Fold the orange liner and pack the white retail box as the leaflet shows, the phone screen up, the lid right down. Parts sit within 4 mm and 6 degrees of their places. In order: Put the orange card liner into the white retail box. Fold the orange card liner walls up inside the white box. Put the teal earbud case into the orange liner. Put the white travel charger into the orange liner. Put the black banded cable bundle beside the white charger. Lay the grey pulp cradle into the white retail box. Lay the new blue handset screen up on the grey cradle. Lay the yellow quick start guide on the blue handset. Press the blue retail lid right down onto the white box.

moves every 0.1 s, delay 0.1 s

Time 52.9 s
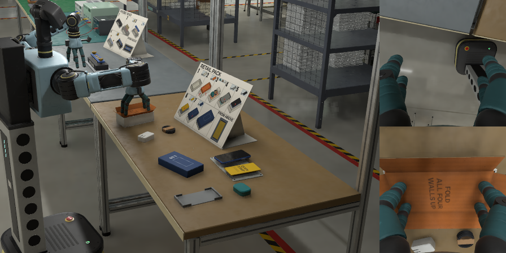C522 R438724857500600500584500555105t518439631i519560631m481560631r481439631e449658782 L353690940500600500553500415112t519566631i519434631m481434631r481566631e285668933

R496498498t500502500
R496499498500500499500m500500501
R496501499499500498500r500500501
R498502499
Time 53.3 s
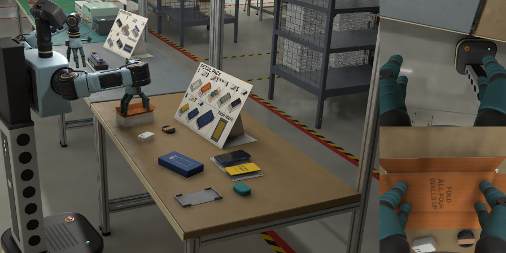C522 R437724857500600500584500555104t518441631i519561630m481560631r481440631e449658782 L354690940500600500553500415112t519566631i519434631m481434631r481566631e285668933

R500502498i500499501
R502502498t501499500
R503501498
R504501498r500500499
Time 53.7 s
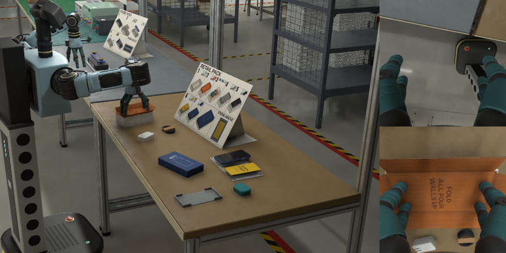C522 R437724857501600499583500555104t519440631i519560631m481560631r481439632e449658783 L353690940500600500553500415112t519566631i519434631m481434631r481566631e285668933

R504501497
R504502497
R503502498501500500500t499500501r500501500
R503502498501500501500
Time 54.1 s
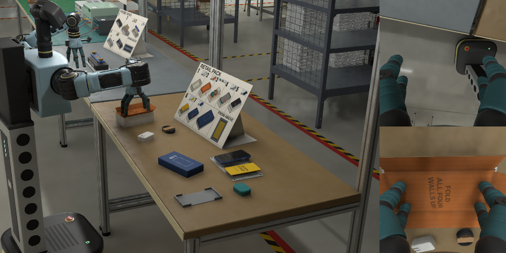C522 R438724856501600499584499555105t519439631i519560631m481560632r481439631e449658782 L353690940500600500553500415112t519566631i519434631m481434631r481566631e285668933

R502502498501500502500t499501501i500501500
Rm500500499r500502500
Rt499502500
Rt500503501i500496501m500496501r500505502
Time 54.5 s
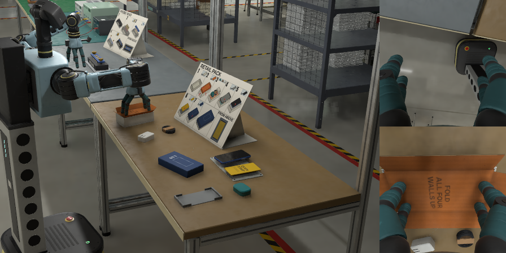C522 R438724856500600500583500555105t519439631i519560631m481560631r481440631e449659781 L353690940500600500553500415112t519566631i519434631m481434631r481566631e285668933

Rt500505501i500492501m500492502r500508502
Rt500504501i500494501m500494502r500506502
R501502498500500500500t500503500i500496501m500496501r500504501
Rt500501500i500499501m500499501r500501501
R500504498m500499500
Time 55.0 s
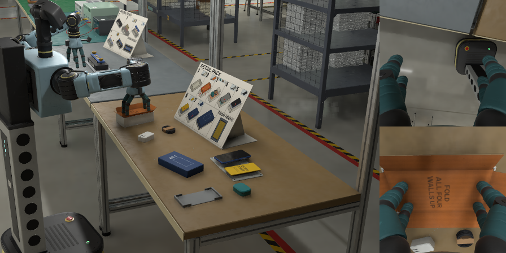C522 R439724856500600500583500555100t519442632i519557632m481558632r481443632e449659781 L353690940500600500553500415112t519566631i519434631m481434631r481566631e285668933

R500506498i500501500m500499500r500499500
R500509498t500499500m500500499
R499511499
R499513499m500501500
R499515499
R499517499i500501500
